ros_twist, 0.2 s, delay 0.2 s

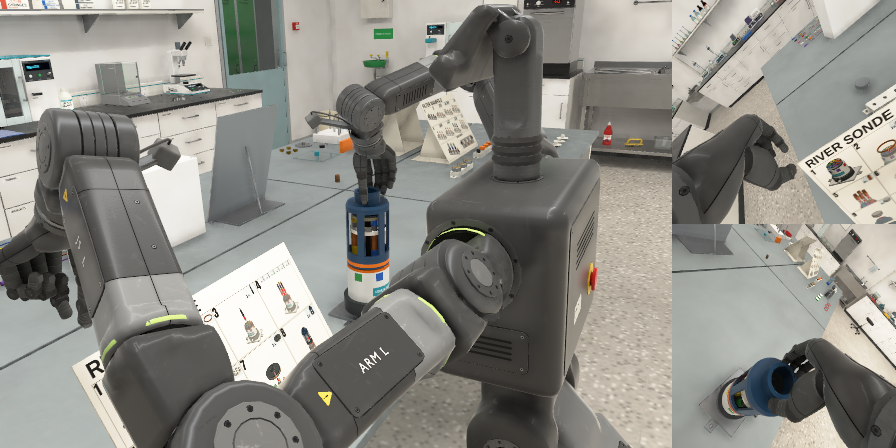R 380 -248 280, 0 1 -100, 24 -97 -1, 48, tips 15 15 124, 21 80 125, 3 78 125, -13 73 121, -28 75 110. L 381 440 332, 0 0 -100, -100 0 0, 9, tips 15 -30 124, 15 -65 125, 6 -43 74, -10 -40 66, -22 -39 60. Base. Camera -161 747 626, 50 -80 -34, -85 -52 -3

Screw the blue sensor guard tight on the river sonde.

right_twist: {linear: {x: -0.001, y: -0.002, z: 0.000}, angular: {x: 0.00, y: 0.00, z: 0.00}}
right_gripper: {position: 0.033}
right_thumb: {thumb_x: 0.000, thumb_y: 0.000, thumb_z: 0.000}
right_index: {index_x: 0.000, index_y: 0.000, index_z: 0.000}
right_middle: {middle_x: 0.000, middle_y: 0.000, middle_z: 0.000}
right_ring: {ring_x: 0.000, ring_y: 0.000, ring_z: 0.000}
right_little: {little_x: 0.000, little_y: 0.000, little_z: 0.000}
left_twist: {linear: {x: -0.001, y: -0.003, z: 0.001}, angular: {x: 0.00, y: 0.00, z: 0.00}}
left_gripper: {position: 0.009}
left_thumb: {thumb_x: 0.000, thumb_y: 0.000, thumb_z: 0.000}
left_index: {index_x: 0.000, index_y: 0.000, index_z: 0.000}
left_middle: {middle_x: 0.000, middle_y: 0.000, middle_z: 0.000}
left_ring: {ring_x: 0.000, ring_y: 0.000, ring_z: 0.000}
left_little: {little_x: 0.000, little_y: 0.000, little_z: 0.000}
cmd_vel: {linear: {x: 0.000, y: 0.000}, angular: {z: 0.00}}
